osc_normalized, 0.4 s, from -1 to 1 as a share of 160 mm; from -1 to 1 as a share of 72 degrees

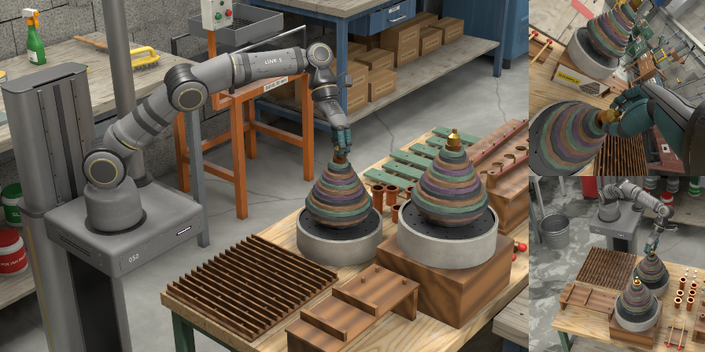R 454 372 260, 0 0 -100, 88 -48 0, 23, tips 13 21 104, 20 58 105, 4 56 105. Base. Camera 1501 -949 1089, -62 63 -47, 73 68 -4

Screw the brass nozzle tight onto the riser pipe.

[-0.002, 0.001, -0.002, -0.003, 0.001, 0.592, 0.17, -0.006, -0.028, 0.000, 0.000, 0.017, 0.000, 0.006, 0.025, 0.000, 0.000, 0.000, 0.000]
